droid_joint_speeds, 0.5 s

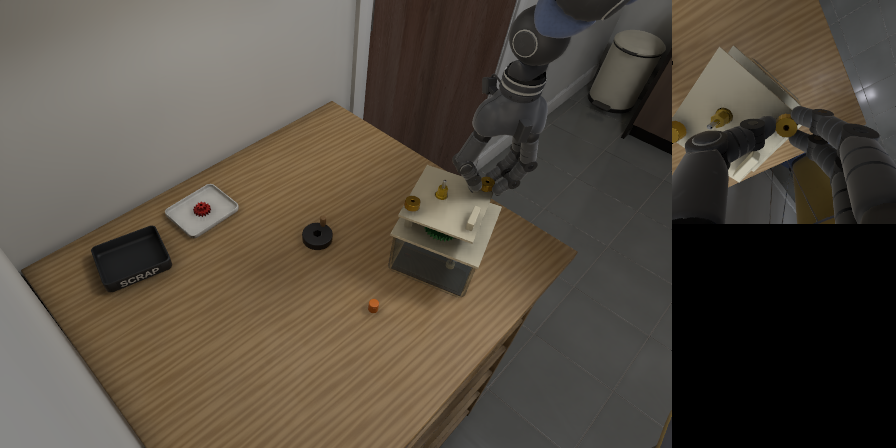R joints 139 44 -125 131 -69 25 -60, 573 -234 174, 1 0 -100, -63 -78 -1, 14, tips 0 -20 176, 15 17 178, -15 17 178. Torso joints 591. Base. Camera 386 428 754, 41 -53 -74, -77 -63 3

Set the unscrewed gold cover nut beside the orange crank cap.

[0.04, -0.01, -0.06, 0.00, 0.06, 0.02, -1.79, 1.00, 0.000, 0.003, -0.002, 0.000, 0.000, 0.000, 0.000, 0.000, 0.000, 0.001, 0.000, 0.000, 0.000]
